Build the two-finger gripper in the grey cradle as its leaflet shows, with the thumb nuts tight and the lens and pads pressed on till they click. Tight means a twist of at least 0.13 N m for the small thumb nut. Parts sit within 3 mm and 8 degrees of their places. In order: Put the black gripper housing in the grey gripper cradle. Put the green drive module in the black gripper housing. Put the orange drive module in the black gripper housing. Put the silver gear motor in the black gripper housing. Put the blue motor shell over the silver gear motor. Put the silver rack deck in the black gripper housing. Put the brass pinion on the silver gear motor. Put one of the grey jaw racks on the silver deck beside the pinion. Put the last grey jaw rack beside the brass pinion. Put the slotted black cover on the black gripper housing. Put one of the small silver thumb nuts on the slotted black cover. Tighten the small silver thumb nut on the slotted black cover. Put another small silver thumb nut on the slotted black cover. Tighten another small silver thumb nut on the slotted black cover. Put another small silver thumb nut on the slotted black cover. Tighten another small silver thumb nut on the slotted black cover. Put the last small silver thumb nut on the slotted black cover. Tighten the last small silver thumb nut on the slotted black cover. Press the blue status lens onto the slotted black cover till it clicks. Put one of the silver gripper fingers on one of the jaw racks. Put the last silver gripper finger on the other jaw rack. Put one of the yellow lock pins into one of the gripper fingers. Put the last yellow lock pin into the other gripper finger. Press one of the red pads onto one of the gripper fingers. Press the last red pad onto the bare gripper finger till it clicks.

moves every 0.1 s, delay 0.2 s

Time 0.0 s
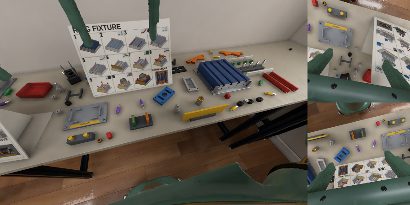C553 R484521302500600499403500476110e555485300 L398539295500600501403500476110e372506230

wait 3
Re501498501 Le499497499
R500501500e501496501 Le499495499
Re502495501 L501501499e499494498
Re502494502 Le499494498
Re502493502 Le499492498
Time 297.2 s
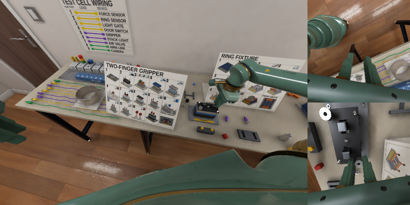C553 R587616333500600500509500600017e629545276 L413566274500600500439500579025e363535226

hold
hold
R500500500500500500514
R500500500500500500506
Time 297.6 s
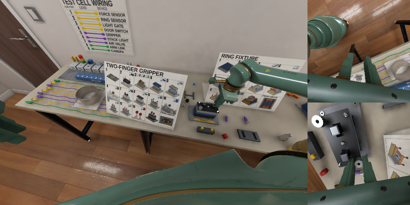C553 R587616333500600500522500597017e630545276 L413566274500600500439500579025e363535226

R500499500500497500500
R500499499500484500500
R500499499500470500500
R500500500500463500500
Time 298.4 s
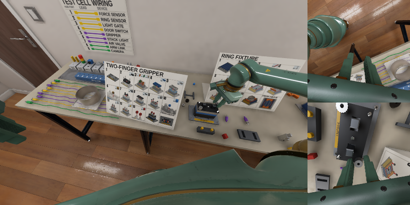C553 R587616333499600500470499595023e630544276 L413566274500600500439500579025e363535226

hold
R500499500500499500500
hold
hold
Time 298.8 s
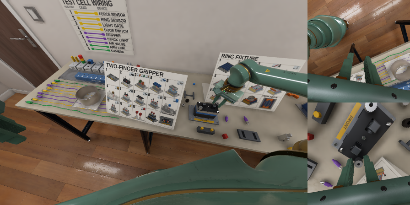C553 R587616333500600501440500580023e630544276 L413566274500600500439500579025e363535226

R500500499499500500477
hold
R500500500
hold
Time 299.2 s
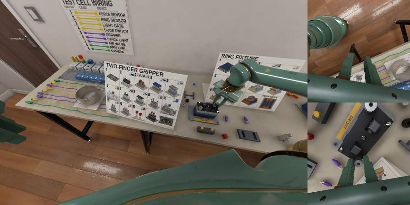C553 R587616333500600500439500579017e629544276 L413566274500600500439500579025e363535226

R500500500500502500500
R500500500500508500500
R500500500500515500500
R500500500501514500500
R500500500501509500500
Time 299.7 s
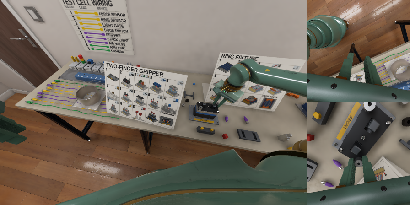C553 R588616333500600500443500582017e629545276 L413566274500600500439500579025e363535226

R500500500500507500500
R500500500500507500500
R500500500500507500500
R500500500500507500500
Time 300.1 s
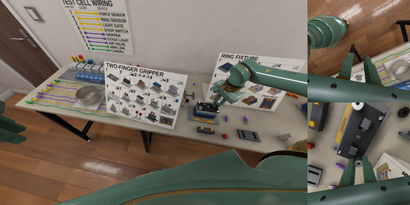C553 R588616333500600500457500590017e630545276 L413566274500600500439500579025e363535226

R500500500500507500500
R500500500500506500500
R500500500500506500500
R500500500500507500500
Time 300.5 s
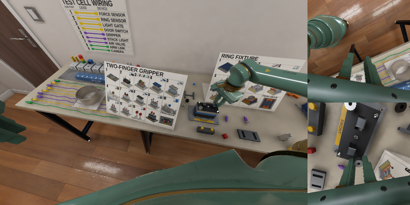C553 R588616333500600500467500594017e630545276 L413566274500600500439500579025e363535226

R500500500500507500500
R500500500500507500500
R500499500500512500500
R500499500501516500500
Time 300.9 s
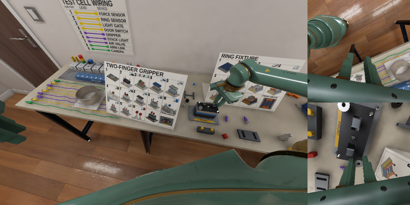C553 R588616333500600500476500597017e629545276 L413566274500600500439500579025e363535226

R500500500501513500500
R499500500500509501500e500497501
R500500500500507501500
R500500500500507500500
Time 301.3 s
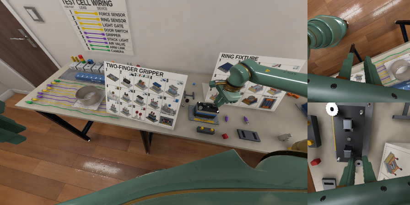C553 R588616333500600500494500600017e629545276 L413566274500600500439500579025e363535226

R500500500500507500500
R500500500500507500500
R500500500500512500500
R500500500500516500500
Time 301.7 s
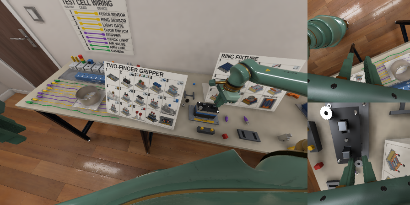C553 R588616333500600500505500600017e630544276 L413566274500600500439500579025e363535226

R500500500500497500500
hold
hold
hold
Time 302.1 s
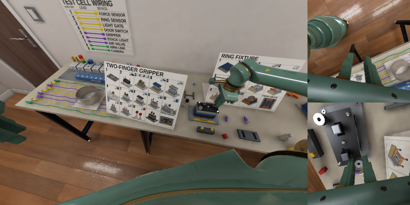C553 R588616333500600500514500599017e630544276 L413566274500600500439500579025e363535226

hold
R500500500500506500500
R500500500500512500500
R500500500500509500500
hold
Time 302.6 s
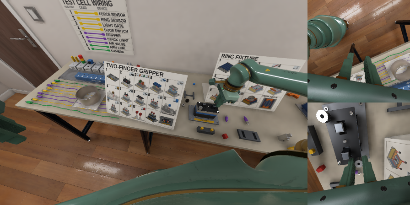C553 R587616333500600500514500599017e629544276 L413566274500600500439500579025e363535227

R500500500500501500500
hold
R500500500500501500515
R500500500500501500506
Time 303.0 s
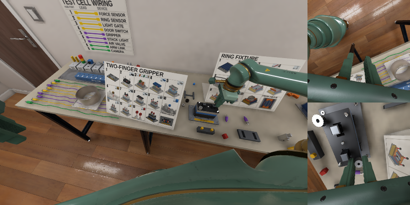C553 R587616333500600500521500598017e629544276 L413566274500600500439500579025e363535227

hold
hold
R500499499500497500500
R500499499500484500500
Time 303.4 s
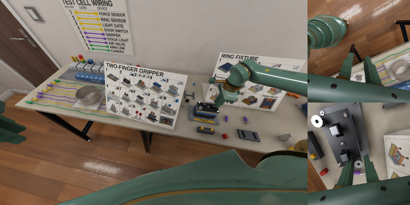C553 R587616333500600500522500598023e629544276 L413566274500600500439500579025e363535226

R500499500500470500500
R500500500500463500500
R500500500500462500500
R500500500500462500500
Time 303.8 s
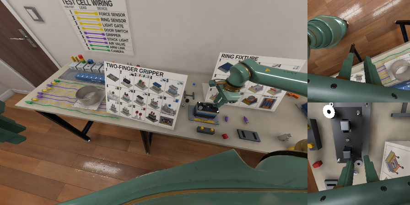C553 R587616333500600500491500600023e629544276 L413566274500600500439500579025e363535226

R501499499500465500500
R501499499500479500500
R500500500500493500500
hold
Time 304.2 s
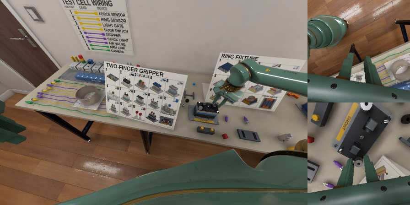C553 R588615333500600500442500581023e630544276 L413566274500600500439500579025e363535226

hold
R500499499500500500477
hold
hold
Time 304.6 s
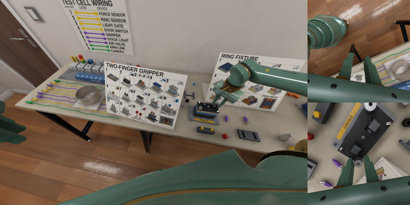C553 R588616333500600500440500580022e629544276 L413566274500600500439500579025e363535226

hold
R500499500500502500500
R500499500500508500500
R500499500500515500500
R500499500500514500500
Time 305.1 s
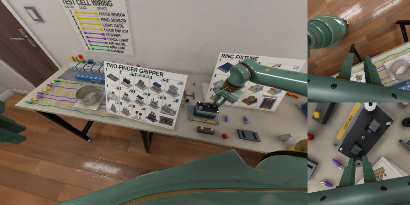C553 R588616333500600500442500581017e629544276 L413566274500600500439500579025e363535226

R500500500500498500500
hold
hold
R500500500500499500500
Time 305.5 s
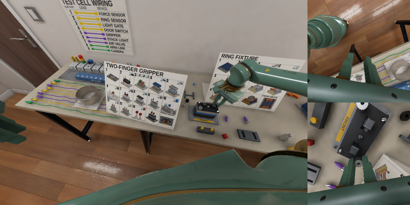C553 R588616333500600500448500586017e629544276 L413566274500600500439500579025e363535227

hold
R500500500500501500500
R500500500500509500500
R500500500500520500500
R500500500500525500500
R500499500500526500500
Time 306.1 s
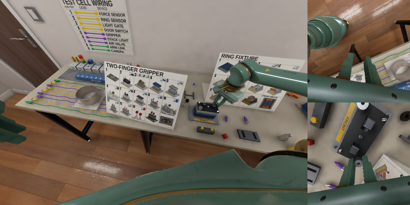C553 R588616333500600500452500588017e629544276 L413566274500600500439500579025e363535227

R500499500500526500500
R499499500501525500500
R499500500501525500500
R500500500500524500500
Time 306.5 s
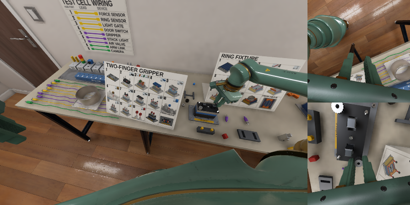C553 R588616333500600499489501599017e629544276 L413566274500600500439500579025e363535226

R500499500500516500500
hold
hold
R500499500500500500514
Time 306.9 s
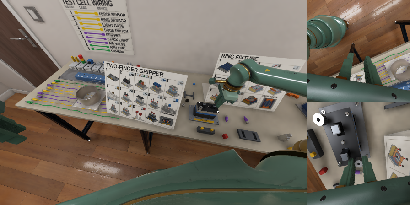C553 R588616333500600500521500598017e629545276 L413566274500600500439500579025e363535226

R500499500500500500508
hold
hold
R500499499
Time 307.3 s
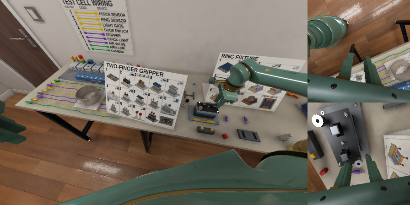C553 R588615333500600500521500598031e629545276 L413566274500600500439500579025e363535226

R500488499
R500476500500501500500
R497475501499507500500
R494482502498513499504
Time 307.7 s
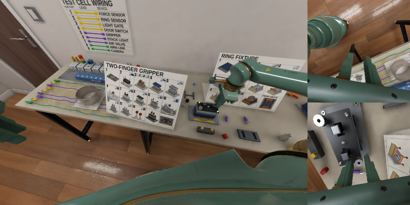C553 R587613333500600500521500598025e630544275 L413566274500600500439500579025e363535226

R491490504498517499500
R489496505497519498500
R487499505497519498500
R486500506497518498500
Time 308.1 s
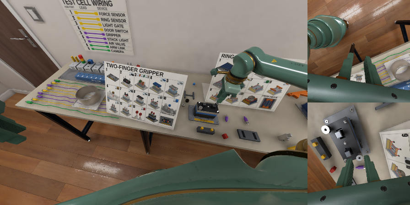C553 R585605334500600498538502593025e629544277 L413566274500600500439500579025e363535226

R486499506498518498500
R486499505498519498500
R486500505497519498500
R486500505497518498503
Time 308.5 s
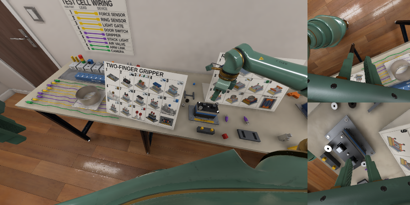C553 R579605337502600493562505578029e624549284 L413566274500600500439500579025e363535226

R486500505498518498500
R486500505498519498496
R486499506498519498500
R486499506498518498500
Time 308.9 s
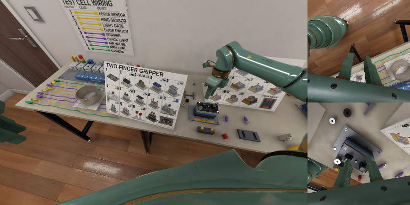C553 R573605339502599488582505557032e620552291 L413566274500600500439500579025e363535226

R485500505497518499500
R485500505497519499500
R486500506498519498500
R486500506498518498504
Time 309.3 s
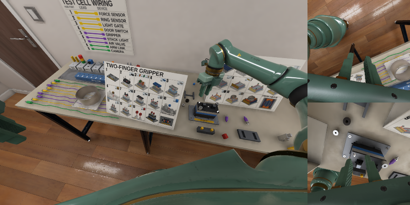C553 R567605342500598483595505531028e614555296 L413566274500600500439500579025e363535226

R485499505498518498500
R485499505498518498500
R485499506497518498500e488501510
R484501507498517498505e488499510
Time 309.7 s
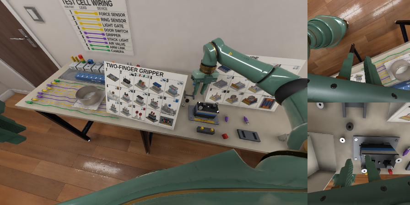C553 R560605344498598479600503502028e609558301 L413566274500600500439500579025e363535226

R479512509499511499500e483504511
R475524510500504500497
R482537507
R494546503
